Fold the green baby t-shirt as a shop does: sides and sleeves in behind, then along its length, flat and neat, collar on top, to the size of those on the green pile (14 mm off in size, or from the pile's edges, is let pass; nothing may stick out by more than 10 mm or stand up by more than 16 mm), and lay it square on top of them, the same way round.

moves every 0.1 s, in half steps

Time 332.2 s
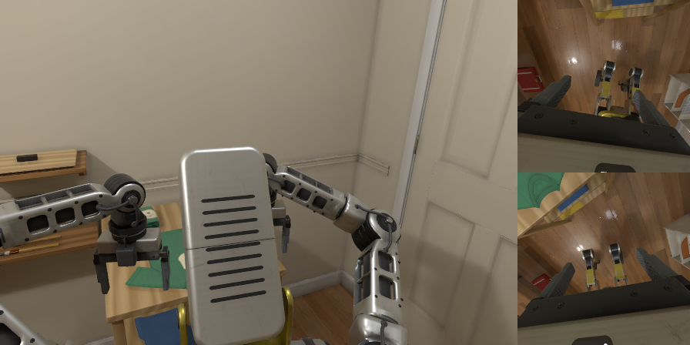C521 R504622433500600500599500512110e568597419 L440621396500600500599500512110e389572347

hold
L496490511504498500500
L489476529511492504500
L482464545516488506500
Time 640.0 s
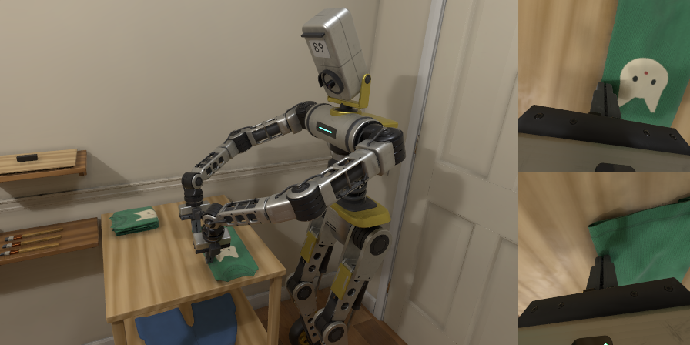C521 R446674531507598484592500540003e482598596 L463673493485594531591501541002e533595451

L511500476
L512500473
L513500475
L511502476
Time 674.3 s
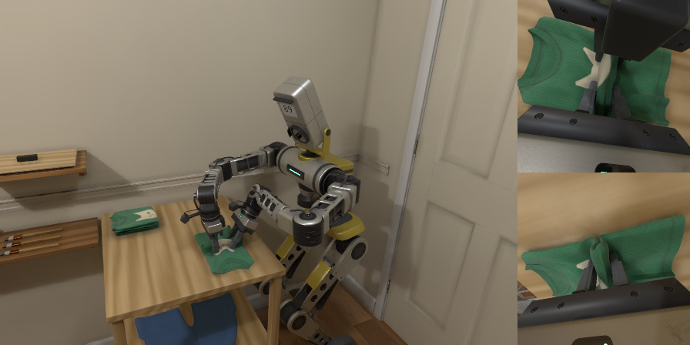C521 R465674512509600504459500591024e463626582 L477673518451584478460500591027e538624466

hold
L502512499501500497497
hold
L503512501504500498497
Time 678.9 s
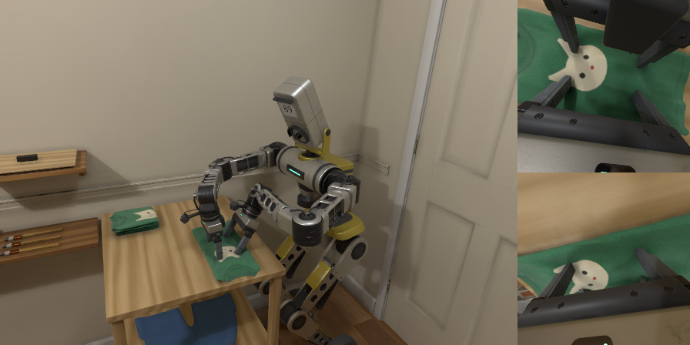C521 R465674512509599504459500591110e463626582 L479673518451585478459501591110e538624466

R500490500 L504490500504500498500
R500482500 L506482499
R500482500 L507482501502498499500
R499488498500502500489 L505486502502500499485
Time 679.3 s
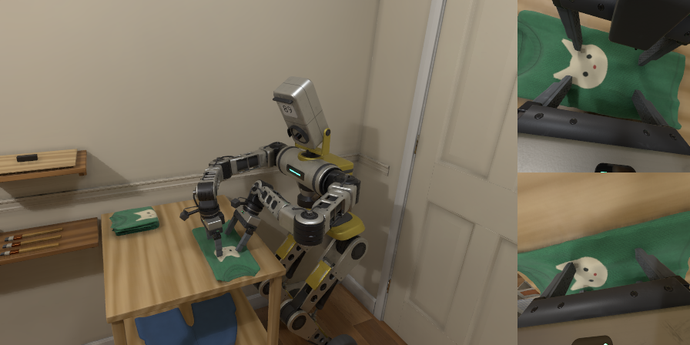C521 R465671512509599505459500591095e463624581 L480669519452585479459499591095e539622466

R499494498 L506494504
R500498500500500500478 L508500503500500500478
L511502504
R498502501500500500479 L511502506500500500479
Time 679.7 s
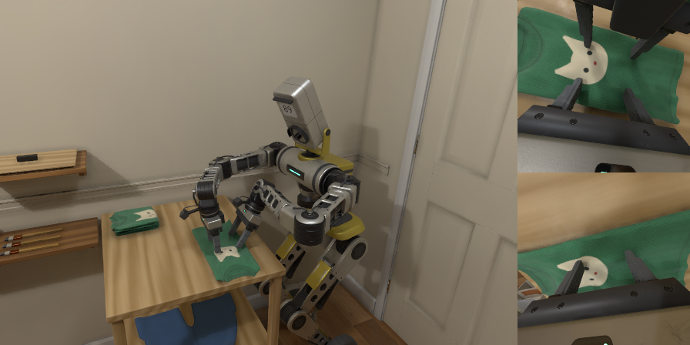C521 R465670512510599504459500591073e463624581 L482669519452585480459499591073e539622465

L511502506
R500500500500500500490 L511502504500500500490
L508502503
L505502502
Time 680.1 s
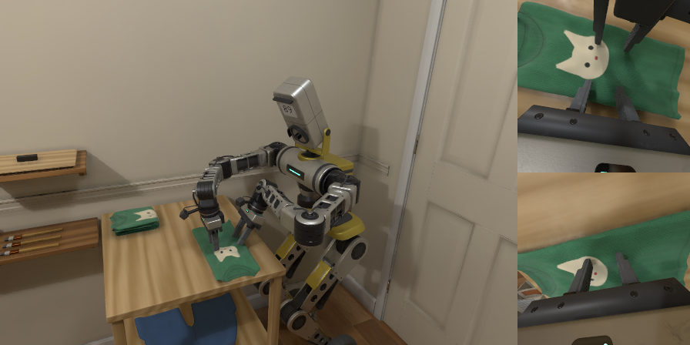C521 R465670512510599504459500591042e463624581 L484669520452585479459499591042e539623465

hold
hold
hold
R500504500 L501502502
R500506500 L501504502
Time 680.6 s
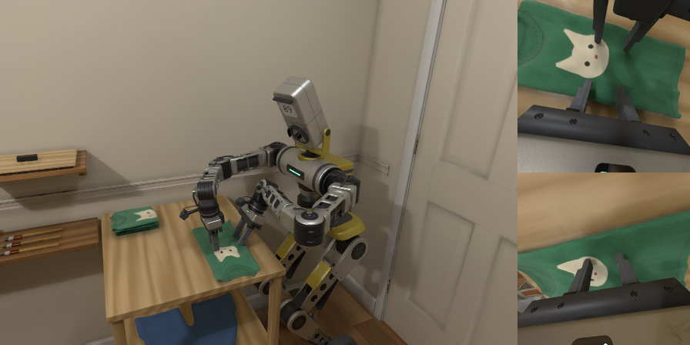C521 R465670512510599504459500591042e463624581 L484669521452585480459499591042e539623465

R500508500 L501508502498500501500
R500510500 L501508502
R500510500 L500508500
R500508500 L500508500
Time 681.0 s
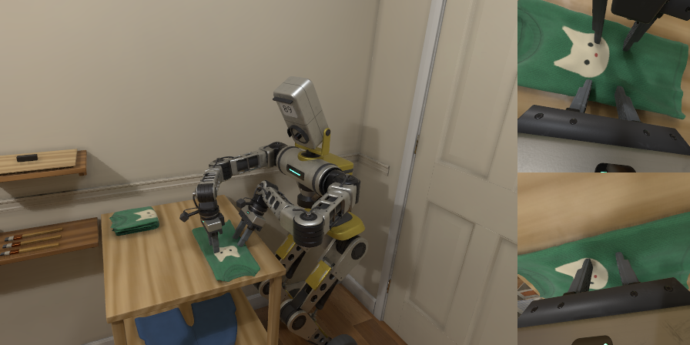C521 R465672512509599504459500591042e463625581 L484671521452585479459500591042e538624466

R500508500 L503508501
R500508500 L501506502498500501500
hold
hold
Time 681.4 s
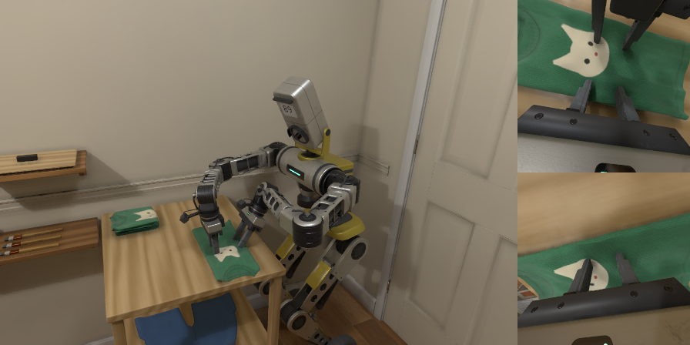C521 R465673512510599504459500591042e463626581 L484672521452585478459500591042e538624466

hold
R500502500 L500502500
R500504500 L499504498
R501506502
L497504499
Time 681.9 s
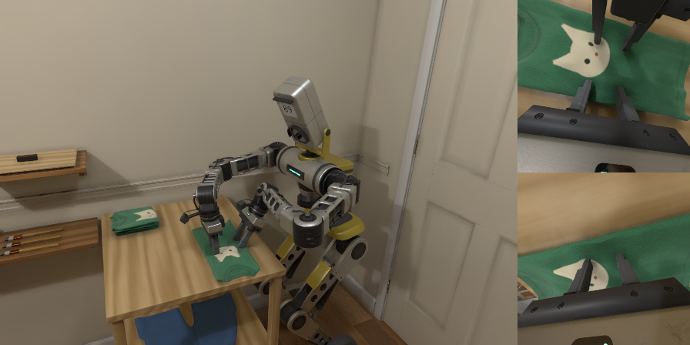C521 R465674512509599504459500591042e463626581 L484673521451585478459500591042e538625466

R500504500
R500506500
L499504498
R500506500
R500508500 L497506499
hold
R500508500501498497490 L499506498501500497491
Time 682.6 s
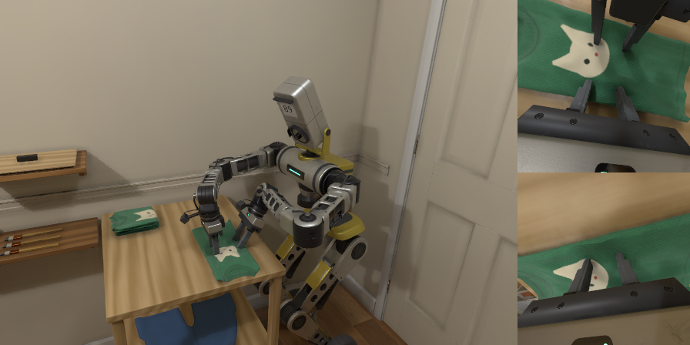C521 R465674512509599504459500591042e463626581 L484673521451584478459500591042e538625466

R500508500501498497490
R501508502500500500500
hold
R500508500502500499494 L500506500500500500493
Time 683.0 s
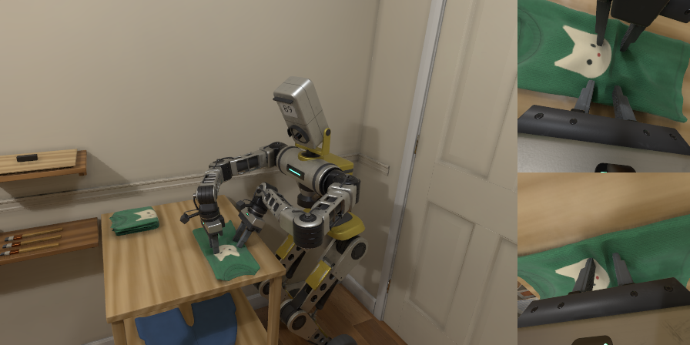C521 R465674512509599504459500591032e463626582 L484673521452585478459500591033e538625466

hold
hold
L497508499
R501506502500500500492 L499506498499500498492
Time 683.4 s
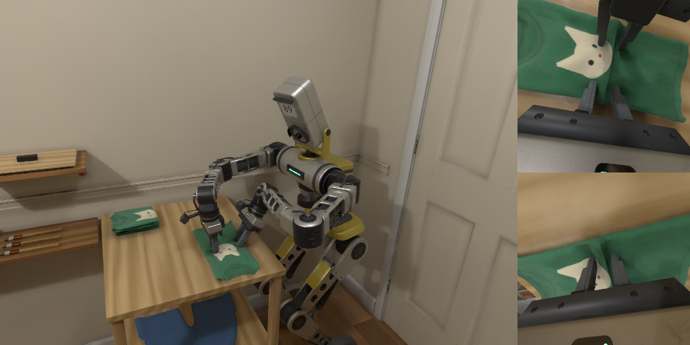C521 R465674512510599504459500591027e463626581 L484673521451585478459500591026e538625466

L500506500
R500508500
L500508500
R500506500502500499492 L499508498502500499492
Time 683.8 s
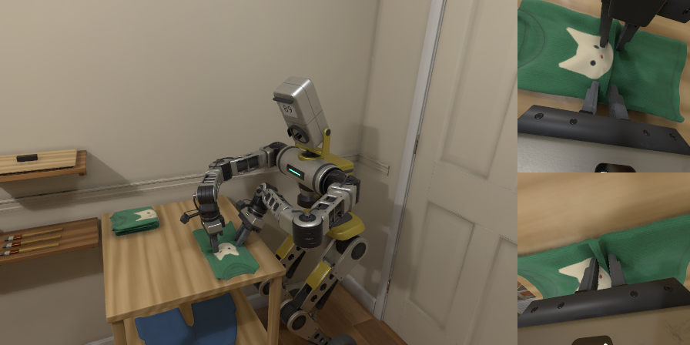C521 R465674512509599504459500591019e463626581 L484673521451584478459501591019e538625466

hold
R500508500
L500508500
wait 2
R500508500499500498503 L500508500499500498503
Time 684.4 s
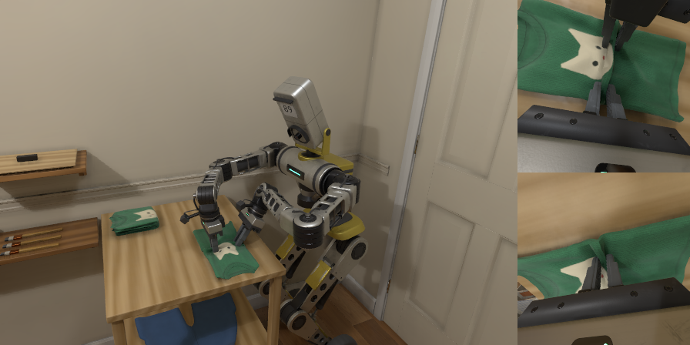C521 R465674512509599505459500591012e463626581 L484673521451584478459500591012e538625466

hold
R498508501500500500497 L500508500501500497497
hold
hold
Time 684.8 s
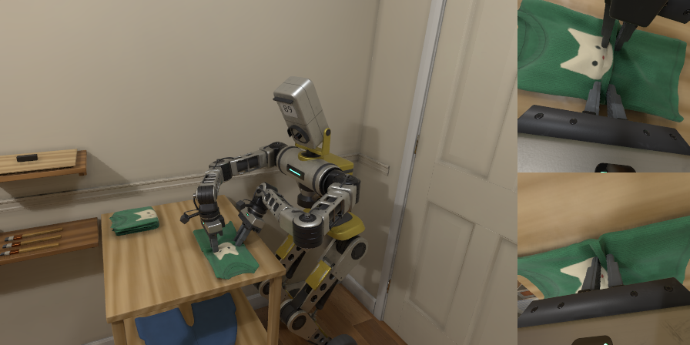C521 R465674512510599504459500591013e463626582 L484673521451585478459500591013e538625466

hold
hold
R500506500502500499495 L499508498501500497494
hold
R500508500
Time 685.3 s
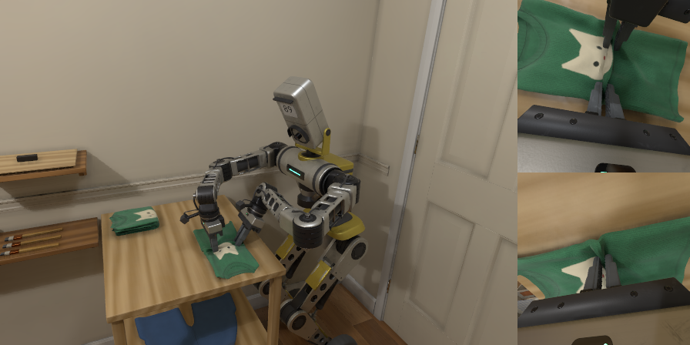C521 R465674512510599504459500591008e463626581 L484673521452585478459500591008e538625466

L500508500500500500500
hold
L499510498
hold
L500508500
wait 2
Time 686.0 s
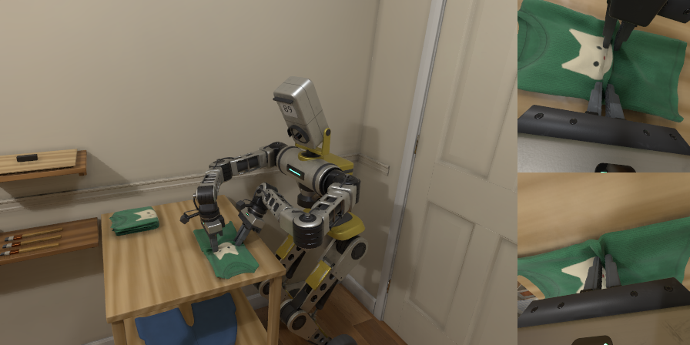C521 R465674512510599504459500591008e463626581 L484673521451584478459500591008e538625466

L499510498
hold
hold
L500508500
hold
hold
L499510498
hold
L500508500
hold
L499510498
hold
R500506500
L500508500
R500508500
L499510498
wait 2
L500508500
hold
L499510498
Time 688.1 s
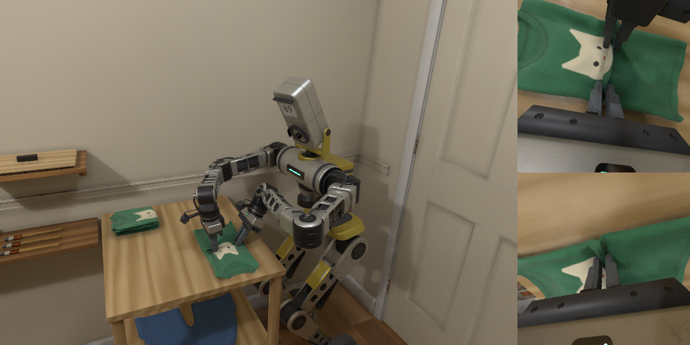C521 R465674512510599504459500591008e463626581 L484673521451584478459500591008e538625466

hold
L500508500
hold
hold
hold
L499510498
hold
hold
hold
L500508500
hold
L499510498
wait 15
R500504500 L499506498
R500500500 L499502498
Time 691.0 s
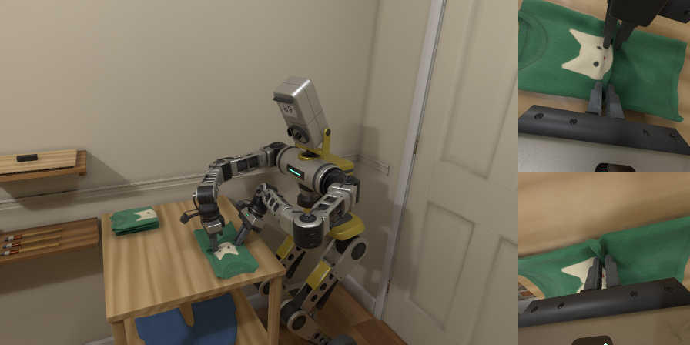C521 R465674512510599505459500591008e463626581 L484673520451585478459500591008e538625466

R500494500 L499496498
R500488500 L500490500
R500484500 L500484500
R500482500 L500482500
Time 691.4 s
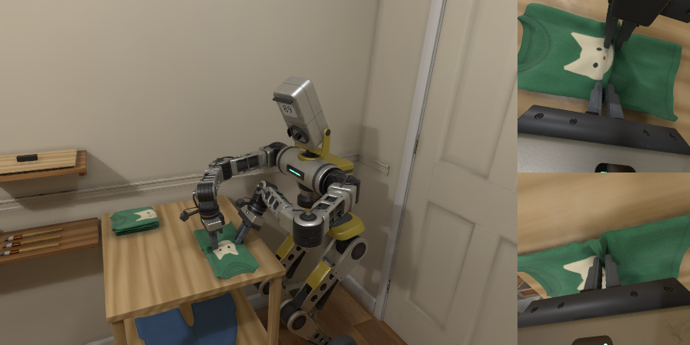C521 R465671512510599505459500591008e463625581 L484670520452585478459500591008e538624466

R500482500 L500482500
R500482500 L500482500
R500482500 L501482502
R500482500 L501482502499500498500
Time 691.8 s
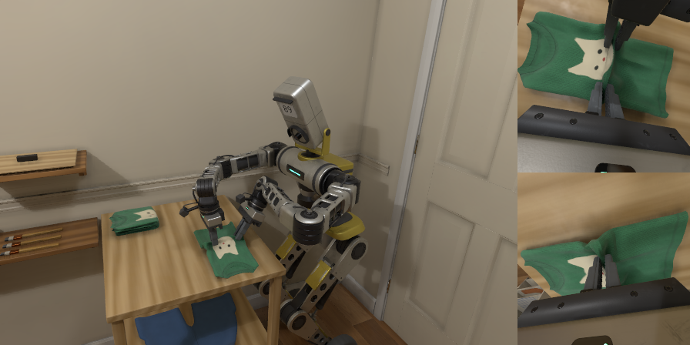C521 R465667512510599505459500591008e463623581 L484666521452585478459500591008e538622466

R500484500 L500484500
R498486501 L500486500
R498488501 L500488500
R500490500 L500490500
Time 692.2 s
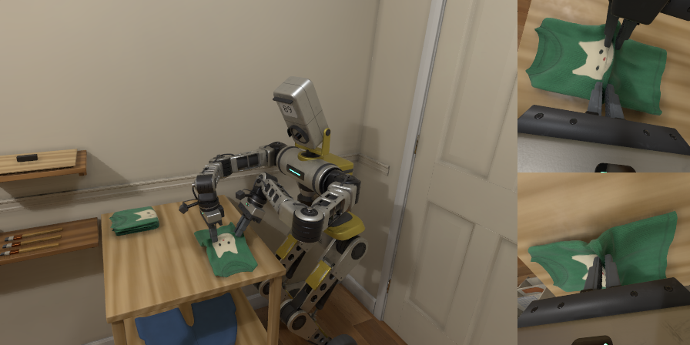C521 R465664512510599505459500591008e463621581 L484663521453585478459501591008e538620466

hold
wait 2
R500500500
R500500500500500500504
hold
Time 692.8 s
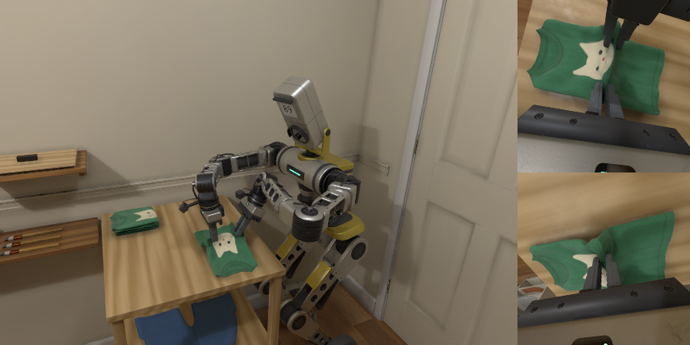C521 R465663512510599505459500591012e463621581 L484663520453585478459501591008e538620466

R500502500500500500525
R500504500
R500504500500500500526
R500504500
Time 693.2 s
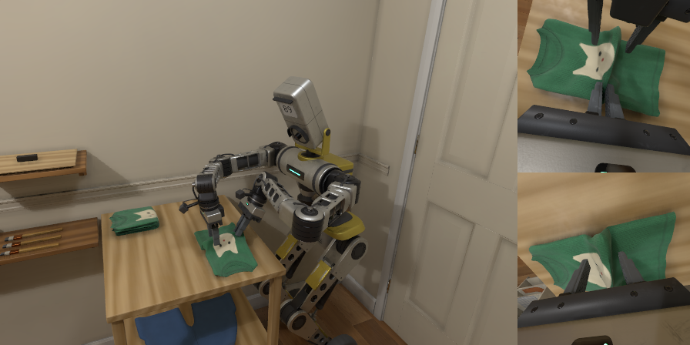C521 R465664512510599505459500591063e463621581 L484663520453585478459501591008e538620466

R500504500500500500514
R500506500
R500506500500500500503
R500508500
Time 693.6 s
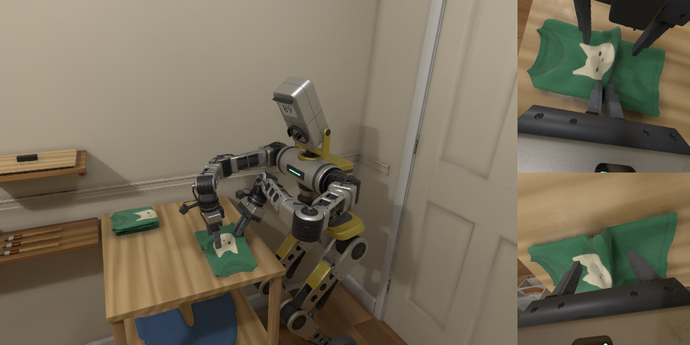C521 R465665512510599505459500591081e463622581 L484663520453585478459501591008e538620466

R498510501500500500503
R498512501
R500514500
R502516499
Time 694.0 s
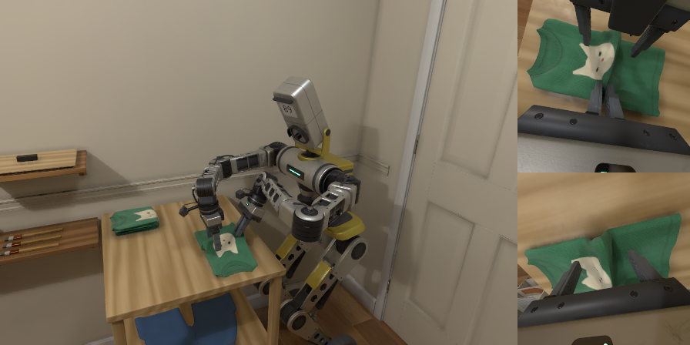C521 R465667512510599505459500591083e463623581 L484663520453585478459501591008e538620466

R502518499498502501503
R500518500
R498516501500500500500
R499512498
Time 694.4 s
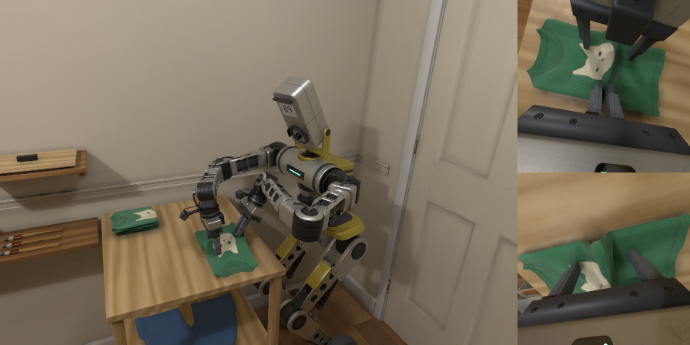C521 R465671512510599504459500591086e463625582 L484663521453585478459501591008e538620466

R501510497
R500508500
R500504500500500500504
hold
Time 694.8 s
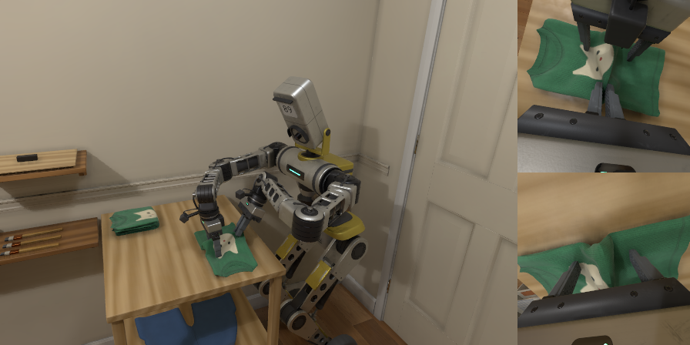C521 R465673512510599504459500591088e463626581 L484663521453585478459501591008e538620466

R500500500
R500500500500500500497
hold
hold
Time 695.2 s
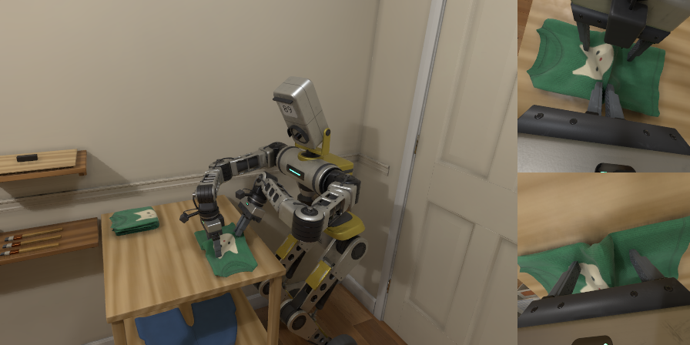C521 R465673512510599504459500591087e463626581 L484663520453585478459501591008e538620466

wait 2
R500502500
hold
R500504500
R500504500
R500504500
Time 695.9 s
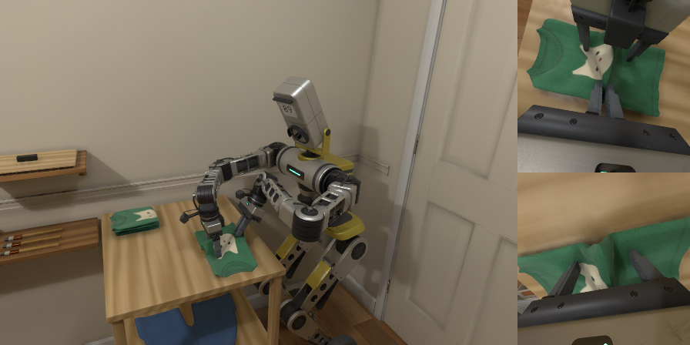C521 R465673512510599504459500591087e463627581 L484663521453585478459501591008e538620466

hold
R500504500
hold
R501504502
hold
R500504500
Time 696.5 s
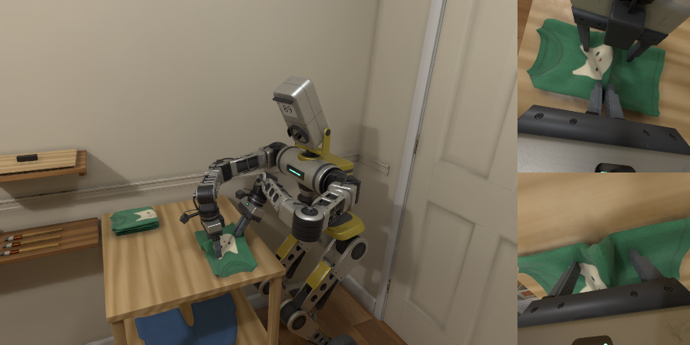C521 R465674512510599504459500591088e463627582 L484663521453585478459501591008e538620466

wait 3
R500506500
R500506500500500500492
hold
hold
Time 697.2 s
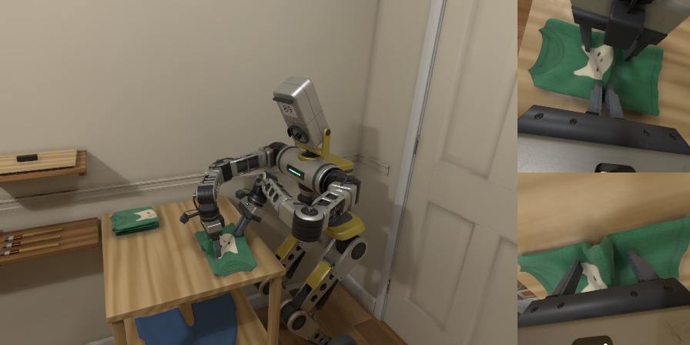C521 R465674512510599504459501591080e463627582 L484663521452585478459501591008e538620466

hold
R501504502500500500492
hold
R500506500
hold
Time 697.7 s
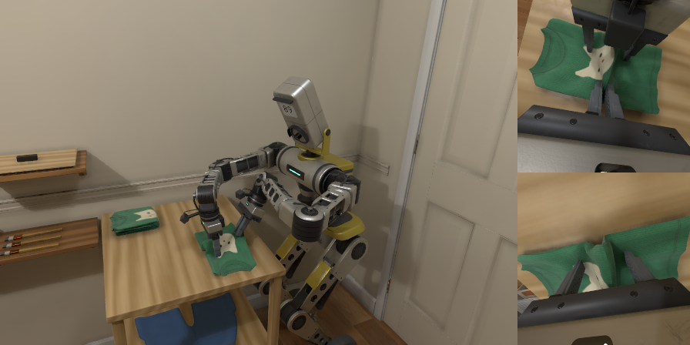C521 R465674512510599503459501591072e463627582 L484663521452585478459501591008e538620466

R501506502502500499492
L500500500502500499500
hold
hold
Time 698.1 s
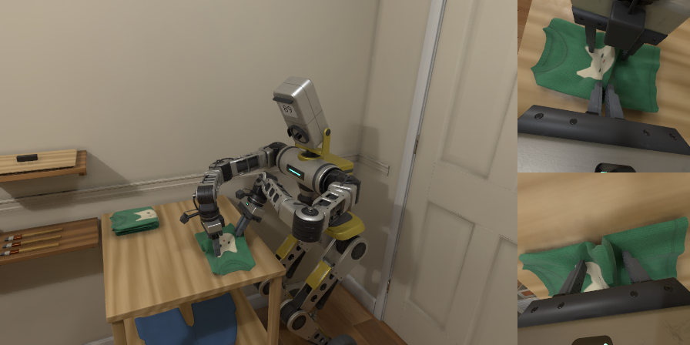C521 R465674512510599504459501591064e463627582 L484663521453585478459500591008e538620466

R501508502500500500492
hold
R500506500
hold
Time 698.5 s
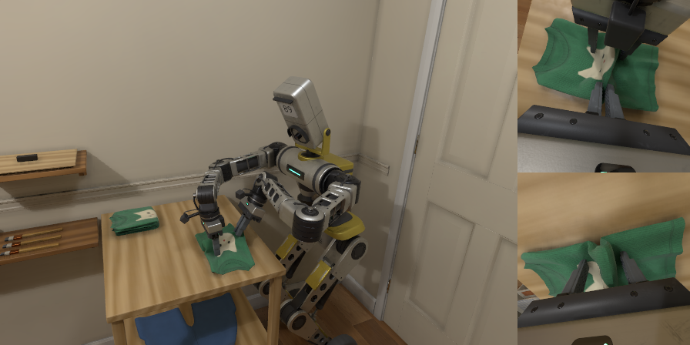C521 R465674512510599503459501591056e463627582 L484663521453585478459500591008e538620466

R501508502503500501492
hold
R498506501
hold
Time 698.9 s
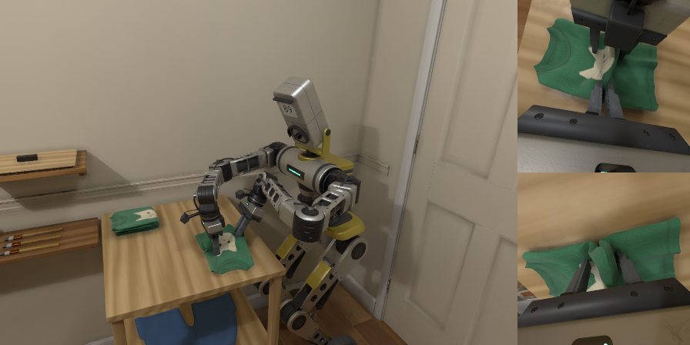C521 R465674512509599504459500591049e463627581 L484663521453585478459500591008e538620466

R501508502500500500491
hold
hold
hold
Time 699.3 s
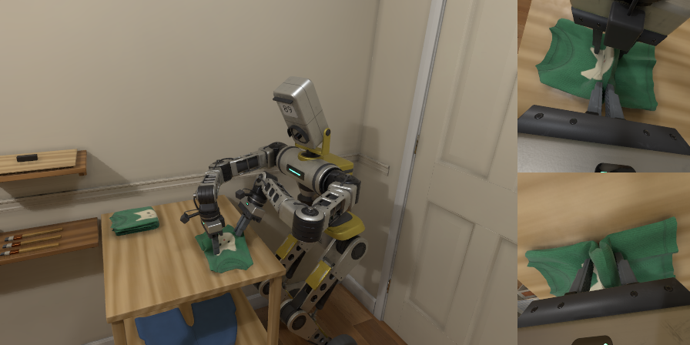C521 R465674512509600503459501591040e463627582 L484663521453585478459500591008e538620466

R499506503502500499493
hold
hold
R500508500
